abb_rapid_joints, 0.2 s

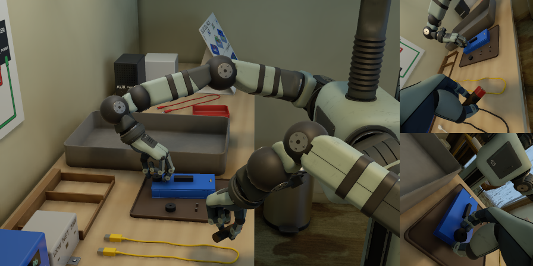R joints 110 -3 26 43 -18 -103 -126, 526 -62 49, 0 0 -100, -97 26 0, 31, tips 13 18 104, 20 62 105, 5 61 105, -8 34 56. L joints 152 81 58 128 68 -25 -83, 380 268 111, 0 0 -100, -64 77 0, 5, tips 13 -27 104, 13 -52 105, 5 -38 53, -8 -37 47. Torso joints 556. Base. Camera 470 987 630, -5 -91 -40, -100 5 1
T_ROB_R: MoveAbsJ [110.3,-2.8,26.3,42.5,-18.5,-102.5,-126.4], vmax, fine, tool0;
T_ROB_R: g_MoveTo 30.6;
T_ROB_R: Set_thumb [12.6,18.3,104.2];
T_ROB_R: Set_index [19.7,61.8,105.1];
T_ROB_R: Set_middle [5.3,61.2,105.0];
T_ROB_R: Set_ring [-8.3,33.7,55.7];
T_ROB_L: MoveAbsJ [151.5,81.1,57.7,128.2,68.0,-24.6,-82.6], vmax, fine, tool0;
T_ROB_L: g_MoveTo 4.9;
T_ROB_L: Set_thumb [12.7,-27.4,103.7];
T_ROB_L: Set_index [12.9,-51.8,104.7];
T_ROB_L: Set_middle [5.4,-37.9,52.6];
T_ROB_L: Set_ring [-8.4,-36.6,46.6];
Set_torso [555.9];
Set_base [0.0,0.0,0.0];

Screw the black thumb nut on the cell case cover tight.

T_ROB_R: MoveAbsJ [109.8,-3.2,26.4,41.5,-18.1,-103.3,-126.4], vmax, fine, tool0;
T_ROB_R: g_MoveTo 28.0;
T_ROB_R: Set_thumb [12.6,20.6,104.3];
T_ROB_R: Set_index [19.7,59.2,105.1];
T_ROB_R: Set_middle [5.2,58.6,105.0];
T_ROB_R: Set_ring [-8.2,34.1,55.1];
T_ROB_L: MoveAbsJ [151.5,81.1,57.8,128.2,68.0,-24.6,-82.6], vmax, fine, tool0;
T_ROB_L: g_MoveTo 0.0;
T_ROB_L: Set_thumb [14.0,-42.5,98.1];
T_ROB_L: Set_index [15.2,-37.9,99.4];
T_ROB_L: Set_middle [5.4,-37.9,52.5];
T_ROB_L: Set_ring [-8.4,-36.6,46.7];
